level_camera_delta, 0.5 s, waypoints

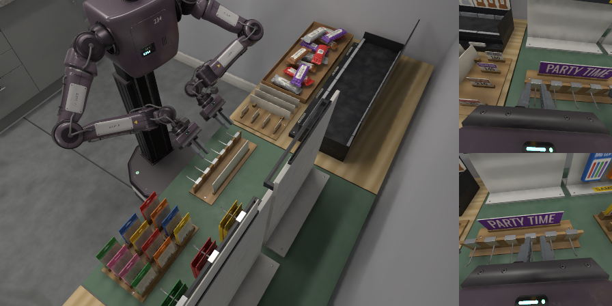R -106 1053 762, 67 59 -46, -57 0 -82, 18. L -9 1054 915, 69 56 -45, -55 0 -84, 18. Base. Camera 1153, 0 81 59, 100 0 0

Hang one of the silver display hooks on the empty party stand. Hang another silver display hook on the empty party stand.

R502532516499498499500 L498532502500500500500 B500500500
